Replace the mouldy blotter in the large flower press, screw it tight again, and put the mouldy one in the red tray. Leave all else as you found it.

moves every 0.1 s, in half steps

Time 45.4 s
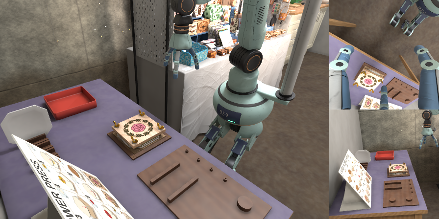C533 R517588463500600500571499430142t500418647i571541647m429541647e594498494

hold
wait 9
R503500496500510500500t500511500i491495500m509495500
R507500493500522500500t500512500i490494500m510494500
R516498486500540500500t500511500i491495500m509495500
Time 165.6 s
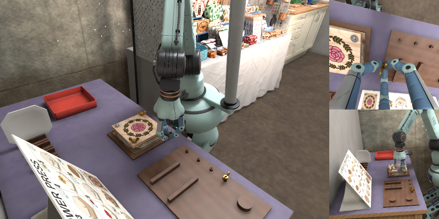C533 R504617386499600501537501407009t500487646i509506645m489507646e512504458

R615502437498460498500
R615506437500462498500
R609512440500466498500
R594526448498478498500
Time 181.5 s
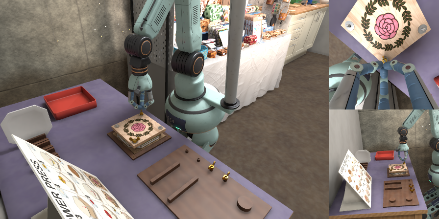C533 R478618432500600500420500560000t500490642i505502641m494502641e520497482

R493500507500604502500t500493504i510506505m492505505
R493500507500604500500
R493500505500602500500
R496500503500596500500
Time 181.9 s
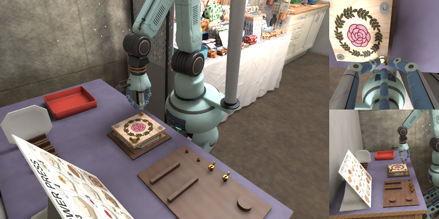C533 R476618434500600500484500599019t500482647i515509646m486508647e520497482

R500500502500562500500
hold
R500500500
Rm499500500
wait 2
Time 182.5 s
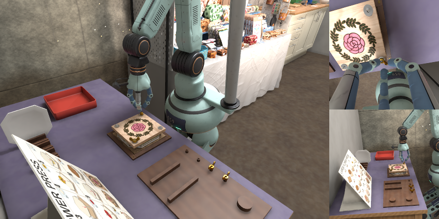C533 R476618434500600500501500600020t500482647i516509646m485509647e520497482

R500512500500508500500
R500522500500514500500
R498524500500516500500
R498520500
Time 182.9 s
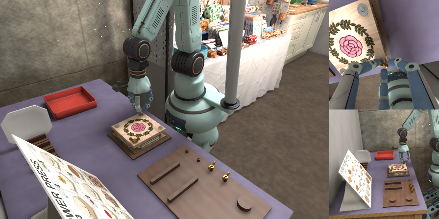C533 R476621434500600500508500600020t500482647i516509646m484509647e518498480

R498512500500476502500
R498506498500442502500
R499502496500444500500
R498502498500462498500
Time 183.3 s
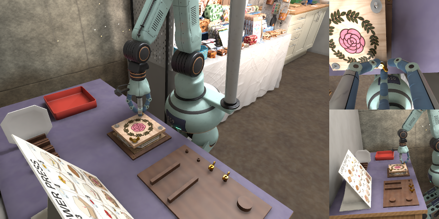C533 R475623433499600500481500598020t500482647i516509646m484509647e517498479

R498500498500476500500
R498500498500480500500
R500500498500482500500m503501499
R500500498500482500500
